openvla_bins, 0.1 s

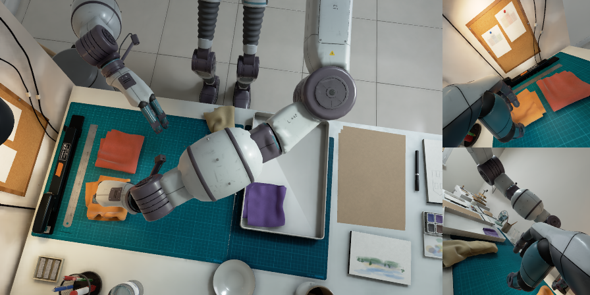R -190 -83 959, 29 64 71, 52 52 -68, 50, tips 21 23 153, 30 93 155, 6 93 155. L -285 144 946, -9 29 95, 99 9 7, 40, tips 21 -28 153, 30 -88 155, 6 -88 155. Base. Camera 1038, 1 -29 -96

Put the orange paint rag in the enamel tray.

128 128 128 128 128 128 108 128 128 128 128 128 128 128 128 128 127 129 130 128 129 128 87 128 128 128 128 128 128 128 128 128 128 128 128
